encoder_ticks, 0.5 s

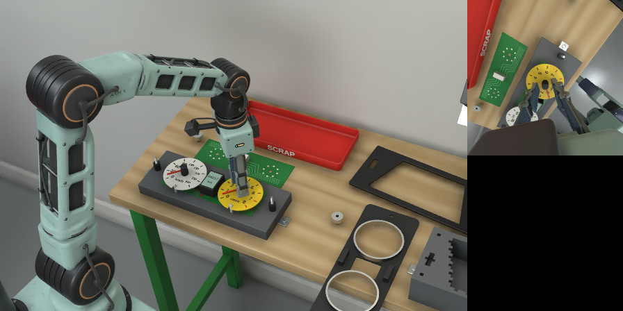R joints 2 10 -8 114 1 57 26, 425 -72 54, -1 0 -100, -61 -79 1, 32. Torso joints 256. Base. Camera -358 -755 1163, 53 47 -70, 59 -80 -9
2076,2157,1952,3349,2063,2691,2344,32,256,0,0,2048

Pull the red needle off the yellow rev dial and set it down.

2077,2158,1952,3350,2064,2689,2344,7,256,0,0,2048
